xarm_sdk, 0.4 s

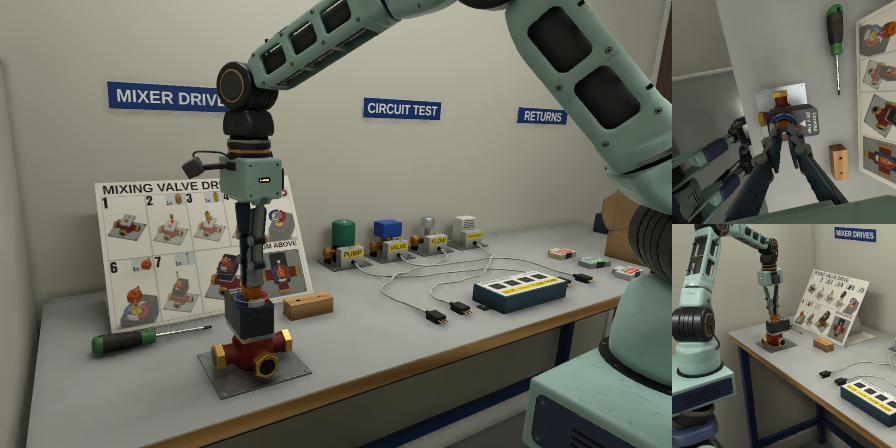R 493 313 163, 0 0 -100, 100 6 0, 13. Base. Camera -137 567 401, 82 -53 -23, -54 -84 3
arm.set_servo_cartesian([493.1, 313.5, 163.4, -180.0, 0.3, 93.6])
arm.set_gripper_position(81)
base.move(0.0, 0.0, 0.0)

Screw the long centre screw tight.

arm.set_servo_cartesian([493.0, 313.7, 163.0, -180.0, 0.3, 147.8])
arm.set_gripper_position(84)
base.move(-0.1, 0.0, 0.0)
